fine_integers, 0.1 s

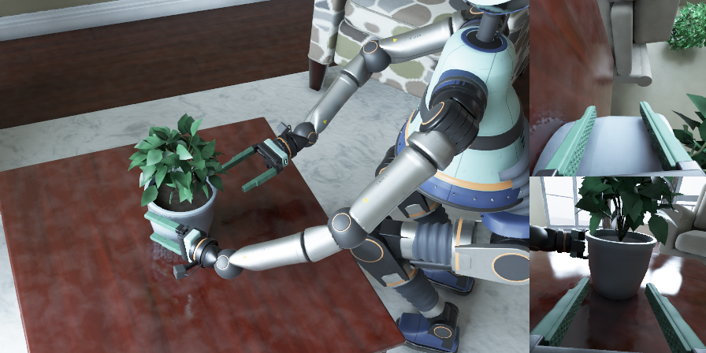R 521 238 514, 50 85 -17, 86 -50 0, 80. L 635 467 494, 97 -21 -13, 14 4 99, 62. Camera 14 1457 1753, 24 -69 -68, -92 -39 6
52068,23828,51398,-17408,-9992,-14704,8000,63527,46666,49441,13566,11723,9493,6231

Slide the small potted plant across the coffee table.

52079,23798,51400,-17406,-9987,-14706,8000,62150,44894,49341,13650,11636,9499,6200
